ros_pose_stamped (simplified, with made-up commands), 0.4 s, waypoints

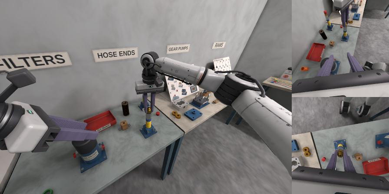R 552 -142 984, 0 0 -100, 1 100 0, 23. L 408 111 1064, 41 -45 -79, -74 -67 0, 56. Base. Camera 156 -22 1329, 82 -21 -54, -25 -97 0
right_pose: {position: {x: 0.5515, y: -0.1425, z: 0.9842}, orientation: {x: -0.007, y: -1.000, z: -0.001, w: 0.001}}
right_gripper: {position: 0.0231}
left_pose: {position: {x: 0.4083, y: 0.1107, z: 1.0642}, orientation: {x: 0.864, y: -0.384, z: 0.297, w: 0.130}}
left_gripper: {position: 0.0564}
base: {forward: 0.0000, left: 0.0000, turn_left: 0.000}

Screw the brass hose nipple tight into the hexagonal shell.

right_pose: {position: {x: 0.5523, y: -0.1438, z: 0.9843}, orientation: {x: -0.426, y: -0.905, z: 0.002, w: 0.001}}
right_gripper: {position: 0.0000}
left_pose: {position: {x: 0.4087, y: 0.1104, z: 1.0641}, orientation: {x: 0.864, y: -0.384, z: 0.297, w: 0.130}}
base: {forward: 0.0001, left: -0.0001, turn_left: 0.000}
